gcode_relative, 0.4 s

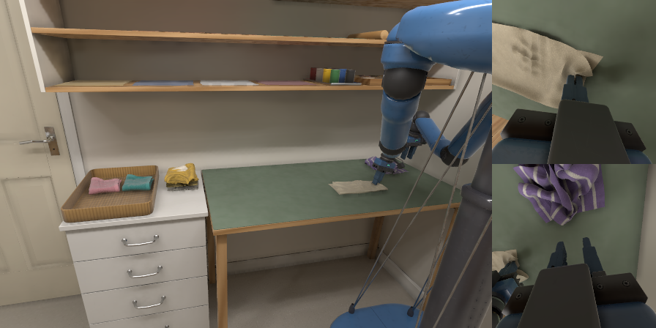R 575 -335 122, 14 0 -99, -1 -100 0, 31. L 498 -111 19, 0 27 -96, -2 -96 -27, 2. Base. Camera -646 844 620, 91 -20 -36, -21 -98 2

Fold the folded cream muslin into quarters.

T2 G91 G1 X0.2 Y10.2 Z21.3 A-5.6 B0.0 C0.1 S0.0
